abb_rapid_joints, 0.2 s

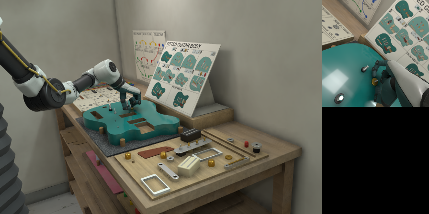R joints 26 10 68 -14 -64 41, 571 -379 892, 1 0 -100, 76 -65 1, 7, tips 5 31 107, 30 62 107, 7 44 72, -10 42 64, -22 41 58. Torso joints 457. Base. Camera -585 -780 1272, 93 22 -30, 20 -98 -7
MoveAbsJ [26.2,10.0,67.8,-14.5,-64.5,41.1], vmax, fine, tool0;
g_MoveTo 6.8;
Set_thumb [5.1,31.2,106.6];
Set_index [30.1,61.8,107.5];
Set_middle [6.5,44.2,72.0];
Set_ring [-10.0,41.8,63.7];
Set_little [-22.0,40.6,57.8];
Set_torso [456.7];
Set_base [0.0,0.0,0.0];

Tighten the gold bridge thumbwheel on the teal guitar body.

g_MoveTo 0.2;
Set_thumb [10.1,39.2,105.6];
Set_index [26.1,53.8,105.5];
Set_middle [6.5,44.2,71.2];
Set_little [-21.8,40.6,57.9];
Set_base [0.1,0.2,0.0];
